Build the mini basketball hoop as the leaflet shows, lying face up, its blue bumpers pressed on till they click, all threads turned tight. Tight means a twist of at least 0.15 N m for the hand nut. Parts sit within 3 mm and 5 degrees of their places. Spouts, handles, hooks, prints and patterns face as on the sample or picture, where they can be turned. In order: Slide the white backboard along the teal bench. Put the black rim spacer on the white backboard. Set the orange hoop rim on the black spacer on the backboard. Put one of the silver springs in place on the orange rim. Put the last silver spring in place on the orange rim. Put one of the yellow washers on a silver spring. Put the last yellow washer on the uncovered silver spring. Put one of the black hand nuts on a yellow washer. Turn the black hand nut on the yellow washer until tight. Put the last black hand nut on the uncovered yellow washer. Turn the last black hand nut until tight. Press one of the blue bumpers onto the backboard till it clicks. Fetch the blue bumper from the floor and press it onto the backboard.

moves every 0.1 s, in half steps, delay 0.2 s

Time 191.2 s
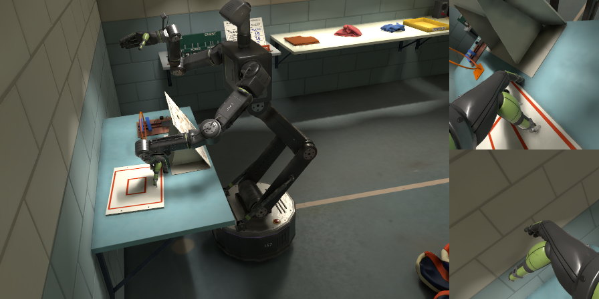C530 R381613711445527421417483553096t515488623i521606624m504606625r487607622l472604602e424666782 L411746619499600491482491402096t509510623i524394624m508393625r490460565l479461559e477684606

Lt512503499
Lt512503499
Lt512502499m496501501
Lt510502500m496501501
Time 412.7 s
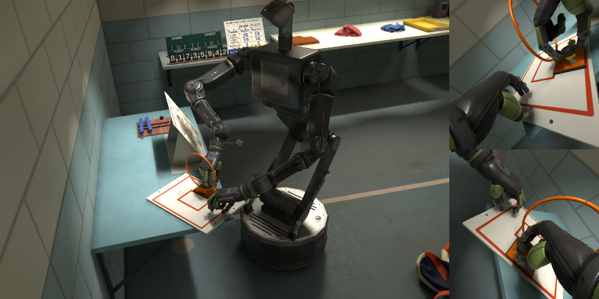C530 R472735591497600491465491407028t515525624i524568626m506568625r490540566l479539560e452664684 L478744554460591504591541491030t515476624i524431625m506430625r490460566l478461559e579698590

R500500500499538496500t500505500i500499500m500494500e512520488 Lt500512501
R502498500497586491500m500494499 Lt500512502
R502498500498608489500t501501500i500497499m500499500e547546453
R502498500498612489500t502506498i499493498m500497498r500500499l500500499
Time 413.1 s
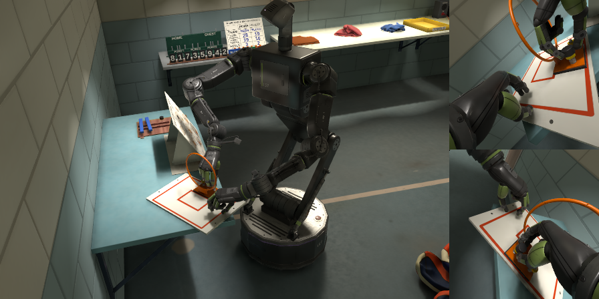C530 R472734591498600491447491416019t514530625i524565626m506563626r490540566l479539560e454666683 L478744554460591504591540491030t515476624i524431625m506430625r490460566l478461559e579698590

R502498498497612491500t502513496i499490497m500494497r500500497l501500497e569532431
R502500500497612491500t503518494i498490497m500492496 Lt499512501
R500498498497614491500r500500497
R498496498499606492500t503513496i499493498m499495498l500500499e589506433
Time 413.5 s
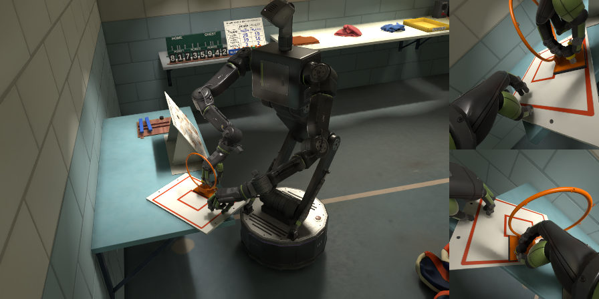C530 R473735591498600490404496471017t514531624i524562625m506562625r490540564l479539558e463672673 L478744554460591504591541491029t515475625i524431625m506430625r490460566l478461559e579698590

R498496500499570494500t501505499i500498500m500498500r500500501l500500501
R500496500500524498500t500499500i500502500m500502500
R500498502499466504500t501497500i500504500m500504500 Lt499513501
R501498504501418508500t501495500i500506500m500505500
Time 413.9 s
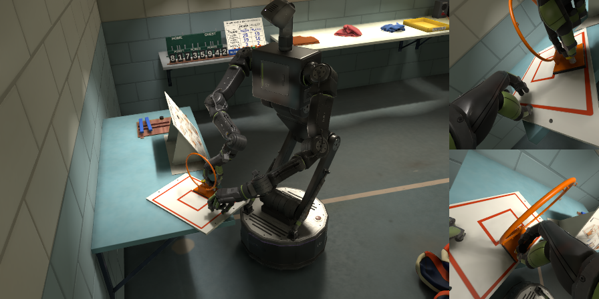C530 R473735591498600491405501531017t513530624i524562626m506562625r490540563l479539557e479675661 L478744554460591504591541491029t515474624i524431625m506430625r490460566l478461559e579698590

R501498506502394511500t501495500i500505500m500506500r500500501l500500501e416484562 Lt499514501
R499498504502390511500t501497500m500504500
R500500502503390509500r500500502l500500501
R500498500503390509500l500500501e436466562 Lt500513501
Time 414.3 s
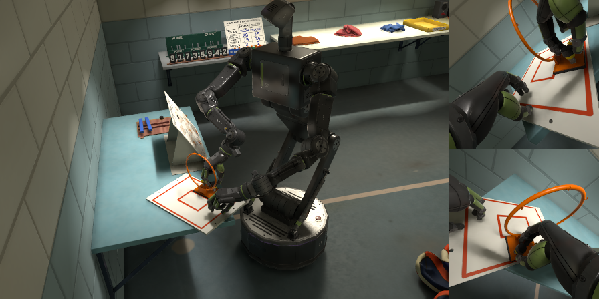C530 R472735591497600491408494462029t514525624i524568625m506569625r490540565l479539558e464672673 L478744554460591504591541491030t514475624i524431625m506430625r490460566l478461559e579698590

R498498500503390509500
R498498500501398508500t501506500i499495500m500496500e458454539
R498496500499432506500t501505500
R498496500500478502500t500505500i500494500m500496500 Lt501512502
